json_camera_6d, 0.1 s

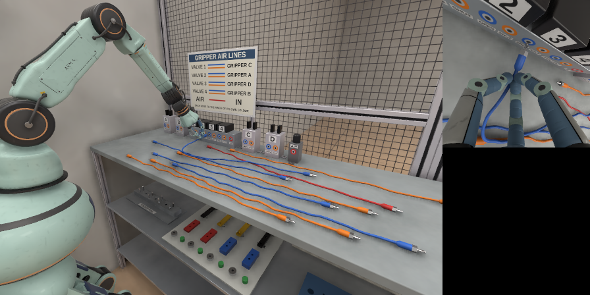R -106 -58 1066, 45 71 54, 71 7 -70, 1, tips 0 -15 148, 7 1 149, -3 0 148. Base. Camera 366, -2 -94 -34
{"arm": {"position": [-0.106, -0.058, 1.066], "rotation": [0.539, -0.697, 0.474, 0.711, 0.074, -0.699], "gripper": 0.001, "thumb": [0.000, -0.015, 0.148], "index": [0.007, 0.001, 0.149], "middle": [-0.003, 0.000, 0.148]}, "base": [0.000, 0.000, 0.000]}

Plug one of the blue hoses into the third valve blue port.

{"arm": {"position": [-0.105, -0.057, 1.068], "rotation": [0.538, -0.698, 0.473, 0.711, 0.074, -0.699], "gripper": 0.010, "thumb": [0.000, 0.001, 0.140], "index": [-0.017, -0.009, 0.133], "middle": [0.017, -0.010, 0.133]}, "base": [0.000, 0.000, 0.000]}
